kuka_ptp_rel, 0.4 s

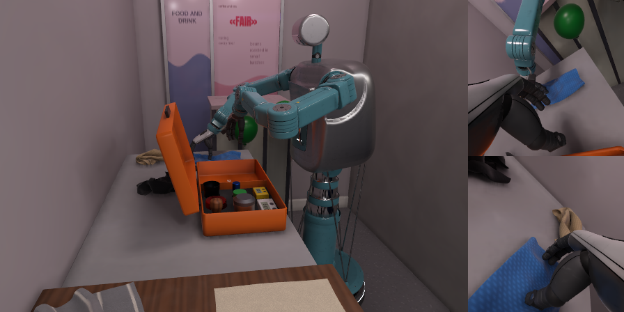R joints 77 38 -93 101 32 -67 81, 554 -160 816, 0 0 -100, 100 -6 0, 62, tips 15 8 125, 21 85 125, 4 85 125. L joints 82 36 -77 120 72 -63 13, 415 23 952, 0 0 -100, -34 94 0, 55, tips 15 -12 125, 21 -82 126, 4 -82 126. Torso joints 278. Base. Camera 620 1407 1340, -13 -94 -31, -99 14 0

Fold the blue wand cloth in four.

R: PTP_REL {A1 -0.23, A2 -0.12, A3 -0.04, A4 -0.36, A5 -0.19, A6 0.27, A7 0.00}
R: GRIP(52.2)
R: SET_thumb({thumb_x 0.7, thumb_y 4.8, thumb_z 0.0})
R: SET_index({index_x 0.0, index_y -5.2, index_z 0.0})
R: SET_middle({middle_x -0.1, middle_y -5.0, middle_z -0.3})
L: PTP_REL {A1 0.01, A2 -0.03, A3 0.01, A4 -0.09, A5 0.06, A6 0.01, A7 -0.07}
L: GRIP(54.5)
